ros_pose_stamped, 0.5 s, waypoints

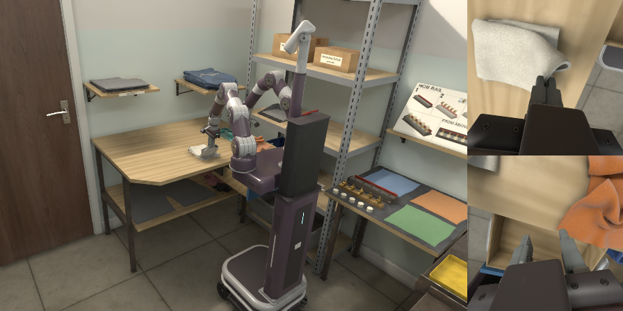R 457 -148 917, 8 0 -100, 49 -87 4, 44. L 522 49 895, 16 -1 -99, -99 1 -16, 5. Base. Camera -1019 1169 1744, 69 -58 -43, -62 -78 6
right_pose: {position: {x: 0.4569, y: -0.1481, z: 0.9167}, orientation: {x: 0.966, y: 0.256, z: 0.040, w: 0.013}}
right_gripper: {position: 0.0437}
left_pose: {position: {x: 0.5223, y: 0.0495, z: 0.8947}, orientation: {x: -0.701, y: 0.709, z: -0.058, w: 0.054}}
left_gripper: {position: 0.0053}
base: {forward: 0.0000, left: 0.0000, turn_left: 0.000}

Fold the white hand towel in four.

right_pose: {position: {x: 0.4567, y: -0.1481, z: 0.9167}, orientation: {x: 0.966, y: 0.256, z: 0.040, w: 0.013}}
left_pose: {position: {x: 0.5746, y: 0.0464, z: 0.9593}, orientation: {x: -0.697, y: 0.699, z: -0.112, w: 0.110}}
left_gripper: {position: 0.0066}
base: {forward: 0.0001, left: 0.0000, turn_left: 0.000}
